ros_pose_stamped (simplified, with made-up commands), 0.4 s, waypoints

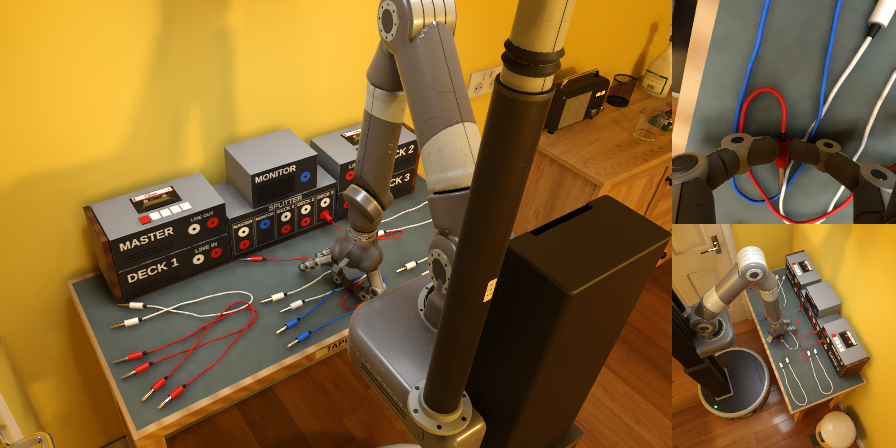R 406 -38 8, 7 3 -100, 94 34 7, 7, tips 0 -17 158, 30 124 157, 0 13 160, -30 121 160. Camera -363 570 996, 63 -45 -63, -55 -83 4
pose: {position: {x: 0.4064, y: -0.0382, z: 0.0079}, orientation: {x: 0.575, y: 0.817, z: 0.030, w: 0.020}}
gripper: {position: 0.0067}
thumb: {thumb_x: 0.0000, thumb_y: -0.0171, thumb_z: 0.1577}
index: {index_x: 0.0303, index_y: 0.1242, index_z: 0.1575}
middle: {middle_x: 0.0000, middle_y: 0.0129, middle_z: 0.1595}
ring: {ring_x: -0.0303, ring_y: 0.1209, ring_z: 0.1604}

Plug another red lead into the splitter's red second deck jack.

pose: {position: {x: 0.4065, y: -0.0382, z: 0.0107}, orientation: {x: 0.575, y: 0.817, z: 0.030, w: 0.019}}
gripper: {position: 0.0000}
thumb: {thumb_x: 0.0000, thumb_y: -0.0142, thumb_z: 0.1561}
index: {index_x: 0.0303, index_y: 0.1206, index_z: 0.1610}
middle: {middle_x: 0.0000, middle_y: 0.0072, middle_z: 0.1573}
ring: {ring_x: -0.0303, ring_y: 0.1201, ring_z: 0.1608}
